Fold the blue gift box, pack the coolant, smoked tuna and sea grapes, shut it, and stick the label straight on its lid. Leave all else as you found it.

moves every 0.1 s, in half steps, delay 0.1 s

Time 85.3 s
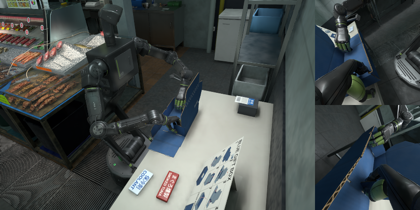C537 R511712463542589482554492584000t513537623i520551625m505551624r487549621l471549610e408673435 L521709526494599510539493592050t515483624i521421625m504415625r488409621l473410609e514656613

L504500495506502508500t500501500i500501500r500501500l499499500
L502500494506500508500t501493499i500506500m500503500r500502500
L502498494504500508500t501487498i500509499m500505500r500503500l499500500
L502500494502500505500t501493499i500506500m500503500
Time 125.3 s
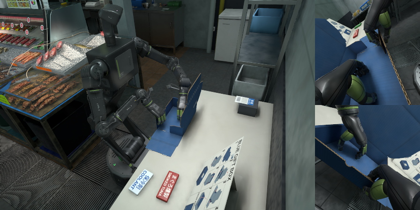C537 R486706483500600500591500458004t515539623i521559626m504556624r488554622l472555609e406685451 L520712500495600499515502599061t515493624i521416625m504418625r487416621l473414609e515662598

Lm499498501
Lm499497501
hold
R497500501 L499502504
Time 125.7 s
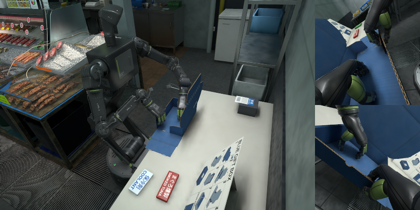C537 R486706483500600500591500458004t515539623i521559626m504556624r488554622l472555609e406685451 L520712500495600499515502599058t515491624i521417625m504418626r487416621l473414609e515662598

R497500501499502502500 L499506504504502501500
L497516503m500498500
Rt503512496i500491497m500495498 L497526503
R503500497500496500500t501505498i500496499m500498499 L497528508m500497501
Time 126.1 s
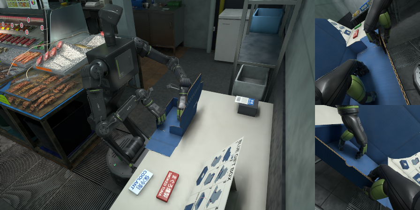C537 R486706483500600500591500457004t515539623i521559626m504556624r488554622l472555609e406685451 L520712499495600499516502599058t515491624i521417625m504418625r487416621l473414609e515662597

R509500493500492500500t500499500i500501500m500501500r500501500l500501500 Lt500498501m500496501
R510500491500494500500t500497500i500503500m500503500r500504500l500503500 L497526508
R510500491t500497500i500506500m500506501r500506500l500506500 Lm500496502
R506502489500498500500t499485500i500516500m500515501r500517500l500517500
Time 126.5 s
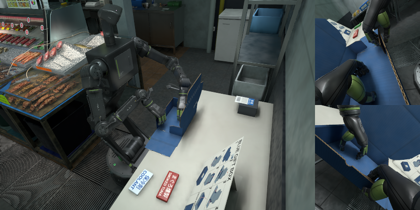C537 R487706482500600500592500461009t516535624i521560626m504557624r488555622l472556609e406685450 L520712499496600499516501599058t515490624i521417625m504417624r487416621l473414609e515662597

R502500488500496500500t499478499i500523499m500519501r500521500l500523500
R497500480500494500500t499477499i500522498m500516501 Lt500498500m500495502
R493498472501492498500t500490500i500509499r500511500l501511499
R489500464500488500500t500499500i500498500m500504500
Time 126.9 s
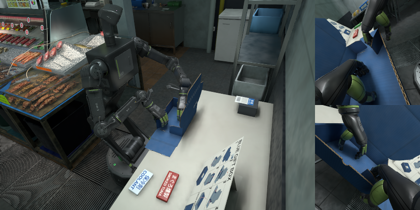C537 R487707479500600500593500464049t515515624i521582625m504576625r488575622l472578610e405683447 L520712499496600500516501599059t515491624i521417625m504418625r487416621l473414609e515662597

R487500459500484500500
R482500449500476500500t500503500i500496501 Lm500494502
R476500441502468501500 Lt500497501m500494503
R477498445504464499500i500499500
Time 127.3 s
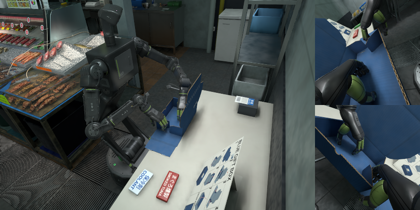C537 R484707470500600500597500476052t515513624i521581625m504579625r488580622l473582609e396677438 L520712499496600499516501599058t515490624i521417625m504418624r487416621l473414609e515662597

R481496457506464500500
R485496465508464501500 Lm500493502
R488496468510464501500
R490496469510464501500 Lt500496500m500492502
